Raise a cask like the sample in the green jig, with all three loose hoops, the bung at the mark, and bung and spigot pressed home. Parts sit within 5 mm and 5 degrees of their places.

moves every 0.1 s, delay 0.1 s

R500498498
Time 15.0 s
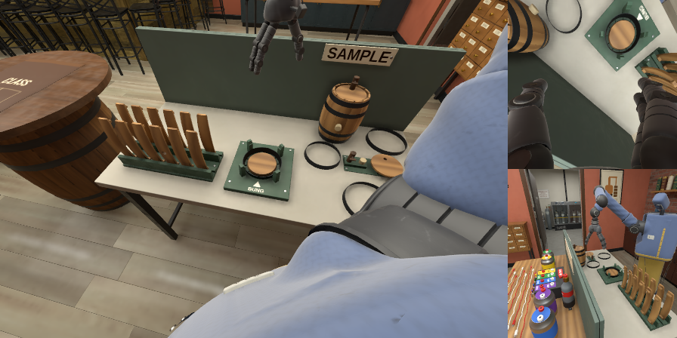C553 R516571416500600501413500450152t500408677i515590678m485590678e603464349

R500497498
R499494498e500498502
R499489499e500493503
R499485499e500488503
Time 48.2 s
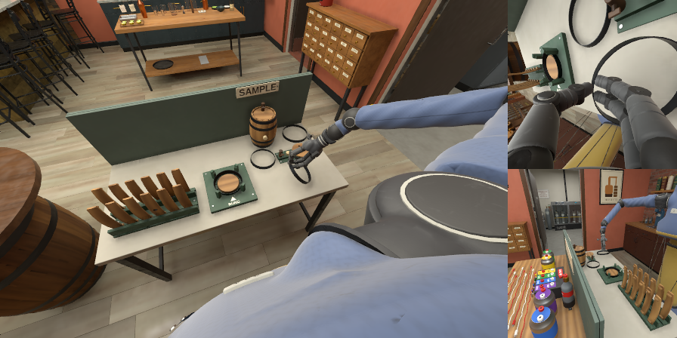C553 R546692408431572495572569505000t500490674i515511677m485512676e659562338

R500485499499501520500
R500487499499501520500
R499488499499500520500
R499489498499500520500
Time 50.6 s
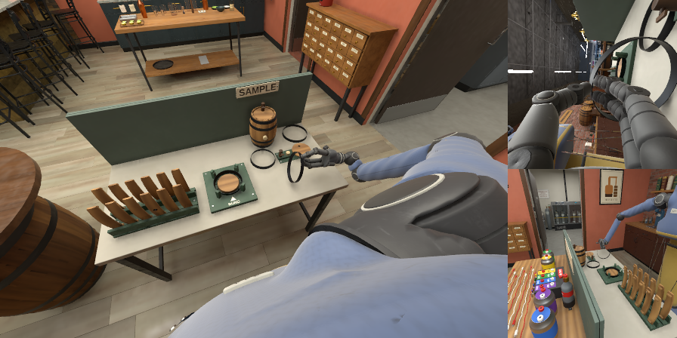C552 R561686410401489493489599500000t500488675i515509676m485510677e645610340

R504502500500500503500e494541475
R504501500500500503500e493547471
R507502499499501503500e491551467
R507503499499501504500e487552465
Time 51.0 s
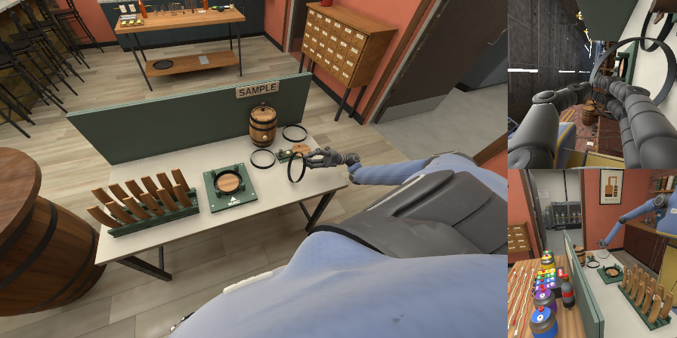C552 R564687410402484493484599499000t500488675i515510677m485510677e643624330

R507502499499501504500e486550464
R507501498i500494497e487542468
R504500498500501502500e491526480
hold
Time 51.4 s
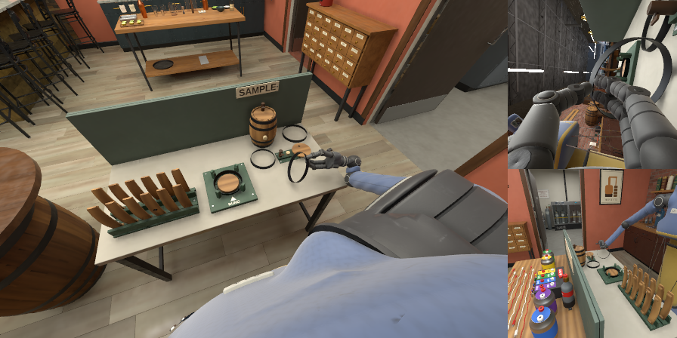C552 R569689410402480494480598499000t500489675i515511677m485512677e640637320

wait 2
R498498498t500506497i500495498m500495498
Rt500501500i500499500m500499500
Rt500499500i500501500m500501500
Rt500497500i500502500m500502500
Rt500497500i500503500m500503500
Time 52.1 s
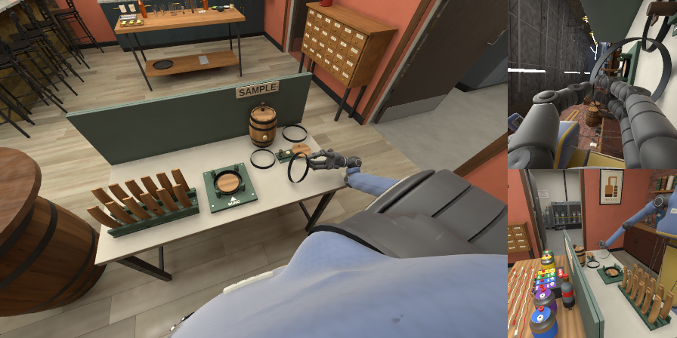C552 R569689410402479494479598499002t500488675i515512677m485513678e640637320

hold
Ri500502500m500502500
hold
R496499499500500498500t500493500i500506500m500506500
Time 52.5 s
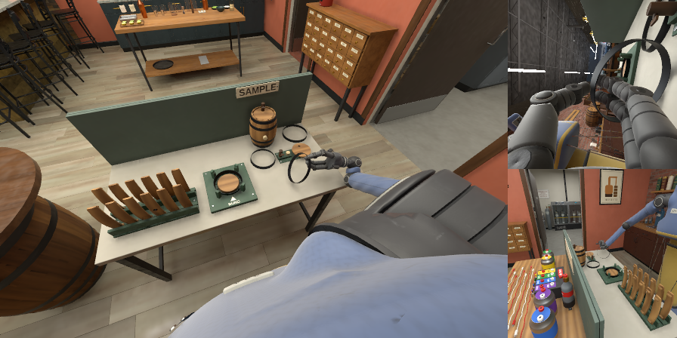C552 R569689410402479494479598499007t500486675i515515677m485515678e640637320

R496502499500500495500t500487500i500510500m500509500e503485515
R497502500501499493500t500485501e507471524
R496500499501499493500t500491501m500506500
R498500498500500493500t500498501i500503501e509462524
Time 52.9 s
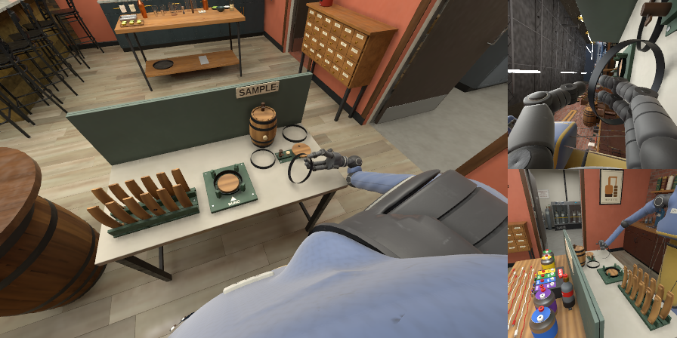C553 R568690410401486493486599499028t500473676i515523677m485523678e643625330

R499500497500500493500
R499500496501500492500
R500502497501500492500
R501503499501500490500
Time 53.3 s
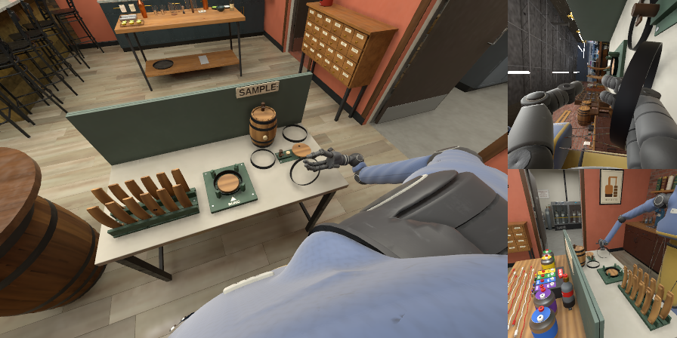C553 R568692410400496494496600500030t500472676i515526678m485525678e647607338

R501505499501500488500
R503504499501500487500e512455508
R504506498501500486500e513458502
R505507498501500485500
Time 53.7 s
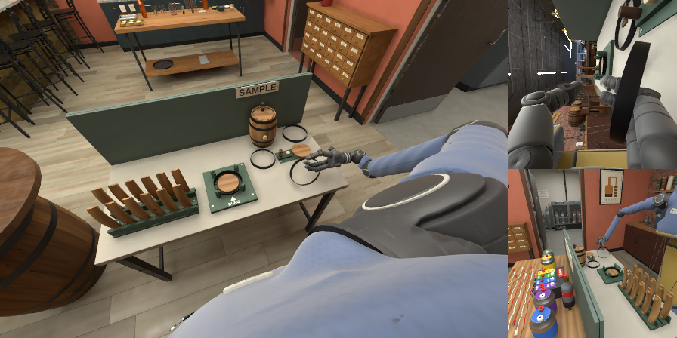C553 R569695410401511494511599501030t500473676i515526678m485525678e652588342

R507508498501500484500
R507510498501500483500
R508512499501500482500
R510515499501500481500
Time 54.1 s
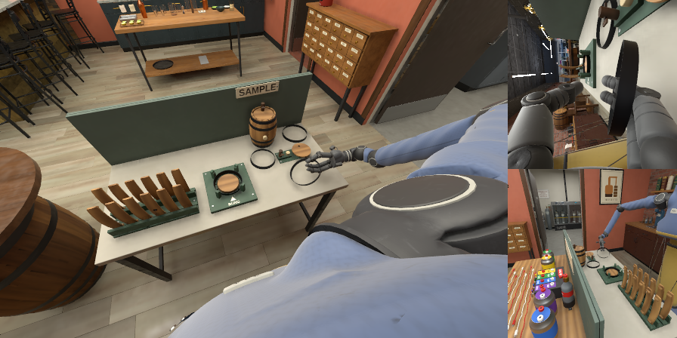C553 R572701410405532495532595502030t500473676i515526678m485525678e656573341

R512518499501500480500
R512519499501500480500
R512518499501499479500
R509513499501499480500
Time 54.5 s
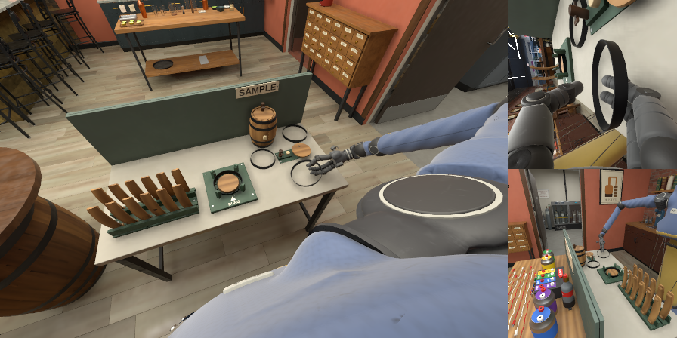C553 R577710410417556496555583503030t500473676i515526678m485526678e658567339

R508508500501500480500
R507505499501500480500
R507503499501499480500
R509502499501499480500
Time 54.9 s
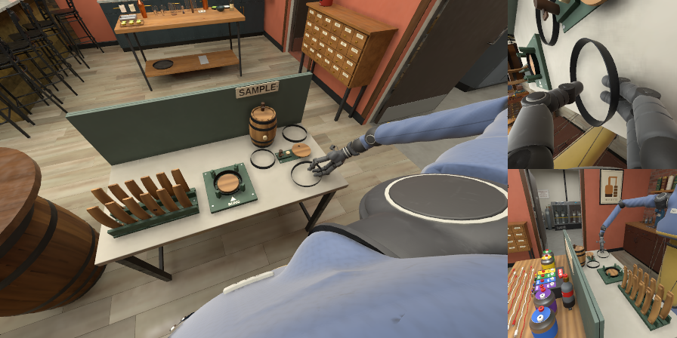C553 R582715410436576497576565505030t500473676i515526678m485526678e659564338

R511501500501500480500
R512500500501500480500
R512498501501500481500
R509493500501500481500
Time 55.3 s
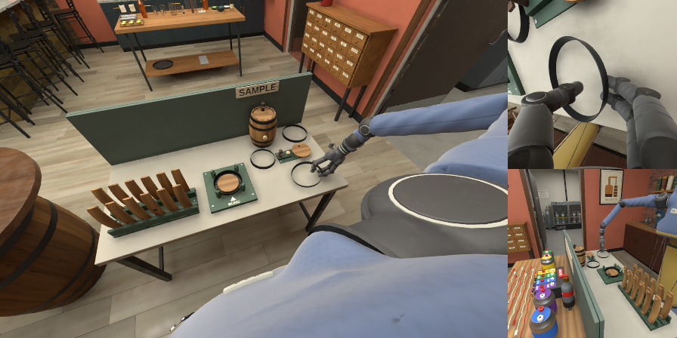C553 R588716411459591498591541506030t500473676i515526678m485526678e659563338

R503485500501501481500
R495479499500504482500
R487478498499510483500
R479484498497521487500
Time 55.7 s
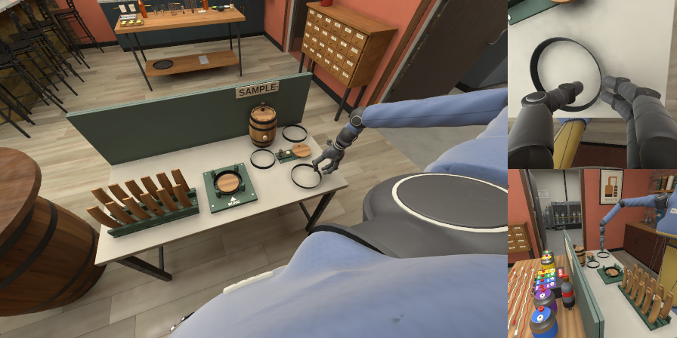C553 R589710411484599500599516502030t500473676i515526678m485526678e657563341

R472490498497532492500
R470493498497538494500
R471493497498538495500
R475494497499531496500
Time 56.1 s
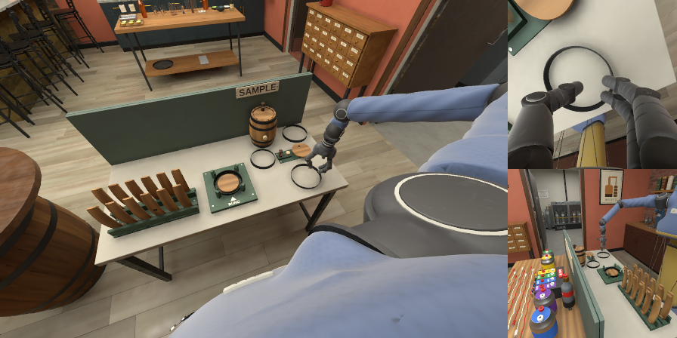C553 R579706410496600500590504457030t500473676i515526678m485526678e652567348

R480495497499522497500
R488496498500512498500
hold
hold
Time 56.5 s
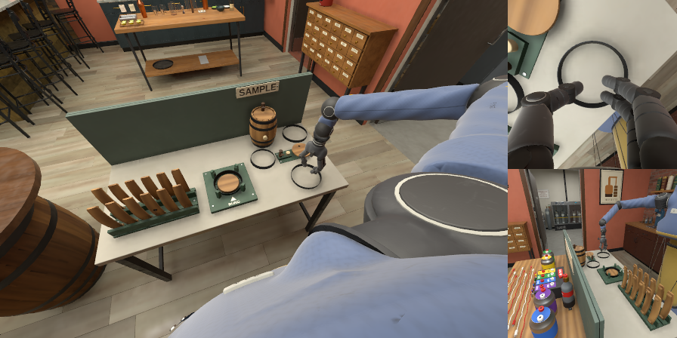C553 R572705410500600500575500434030t500473676i515526678m485526678e649569351

hold
Rt500488503i500512502m500512503
Rt500458504i500542503m500541503
Rt500429493i500563496m500564496
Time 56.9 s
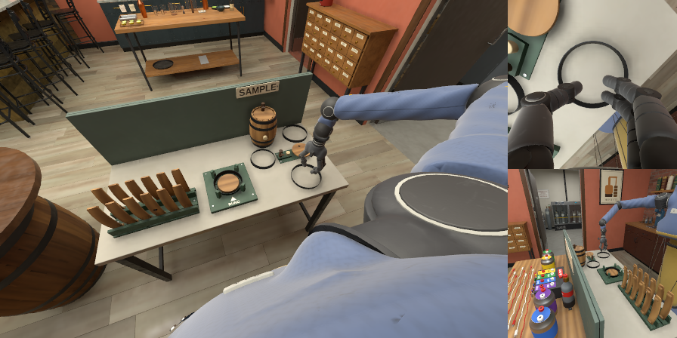C553 R572705410500600500575500434055t500460680i515538681m485538681e649569351

Rt500425480i500575483m500571486
Rt500446476i500558478m500559478
Rt500472483i500536482
hold
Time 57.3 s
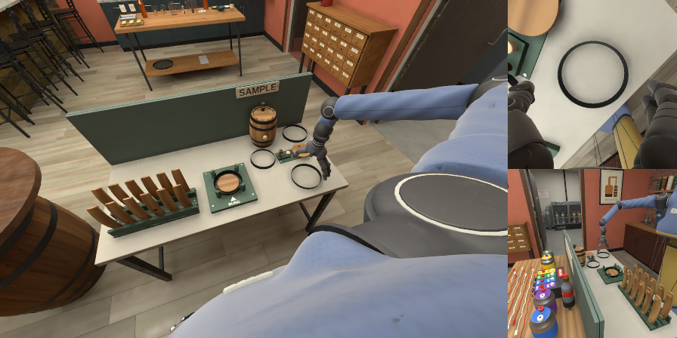C553 R572705410500600500575500434152t500389662i515613664m485613664e649569351

Rt500492495
Rt500495496
Rt500499498
Rt500503502i500499501m500499501
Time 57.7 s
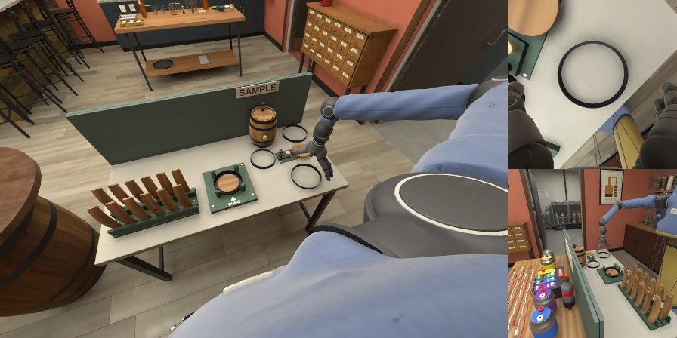C553 R572705410500600500575500434152t500381657i515619660m485618660e649569351

R499504498t500509507i500490506m500490506
R498514497t500512510i500487508m500487508
R498524496t500507506i500488507m500489507
R497531495t500504503i500497501m500497502
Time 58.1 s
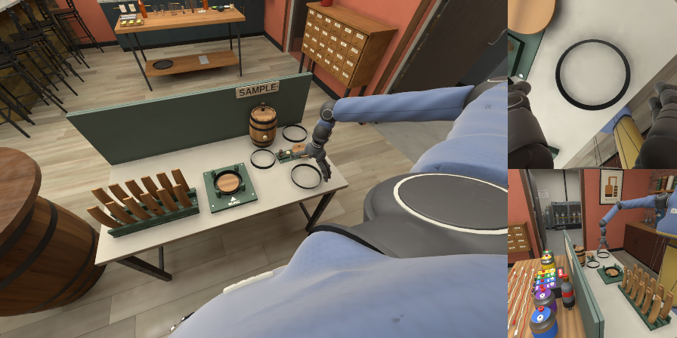C553 R572711409500600500575500434152t500391665i515608667m485607667e647571353

R498530496500500500500t500499500i500499501m500499501
R499523498t500506503i500495503m500495502
R499512498t500502502i500498502m500498501
Rt500507504i500495502m500494503
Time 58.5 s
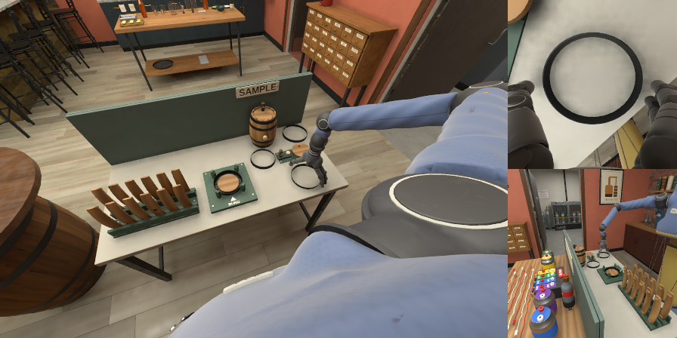C553 R571721408500600500575500434152t500394667i515604669m485604669e644575355

Rt500514507i500491504m500489506
Rt500503502i500498502m500499501
Rt500505503i500495503m500497501
R500499499t500491496i500500502m500506497
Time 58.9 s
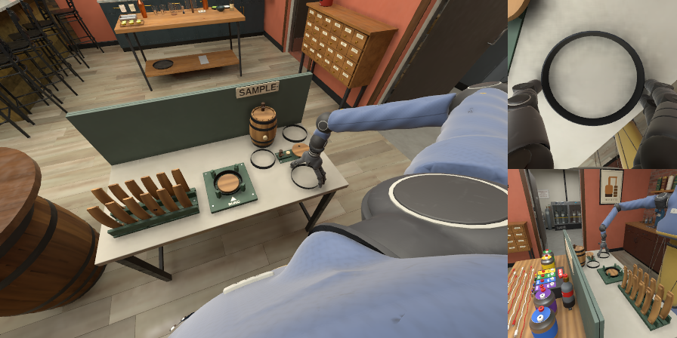C553 R571721408500600500575500434152t500401671i515600672m485599672e645575355

Rt500493496i500492506m500505498
Ri500493505m500506497
Rt500501501i500495503m500503499
Rt500512506i500495501m500494503
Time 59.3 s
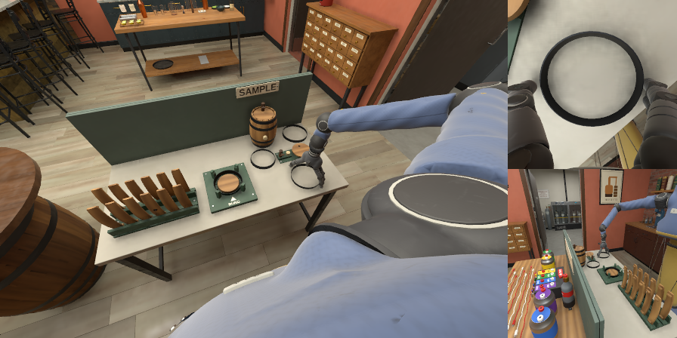C553 R572722408500600500575500434152t500395668i515594676m485604669e645575355

Rt500522510i500489503m500486506
Rt500526510i500484505m500481508
Rt500521508i500482506
Ri500479507m500489505
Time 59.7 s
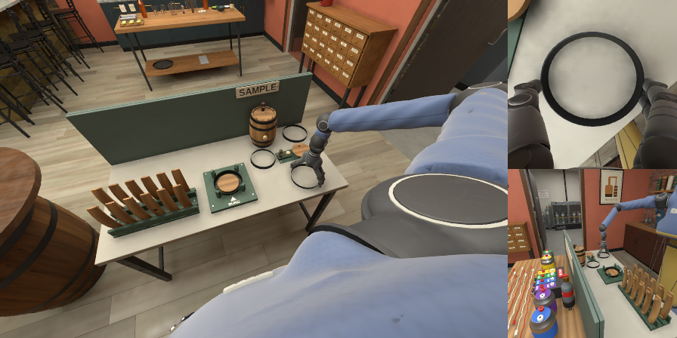C553 R571721408500600500575500434152t500404673i515594675m485595673e645575354

Rt500525509i500473509m500483507
Rt500526509i500472509m500482507
Rm500483507
hold
hold
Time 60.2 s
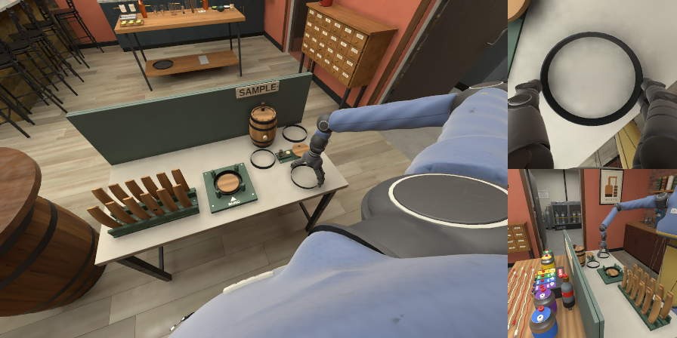C553 R572721409500600500575501434152t500402673i515592677m485593675e645575354

R499493499
R498483498m500485505
R488474497500501499500
R473469496500503500500
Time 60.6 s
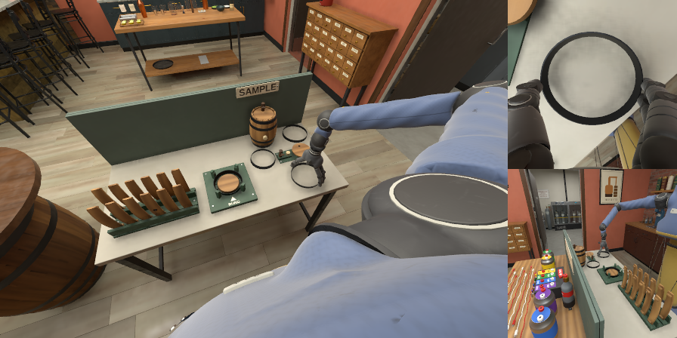C553 R570716408500600500575500433152t500403673i515593677m485593675e646573353

R460471494499504500500
R453475493499505499500i500472508m500486505
R450478493500506499500
R449480493500507500500
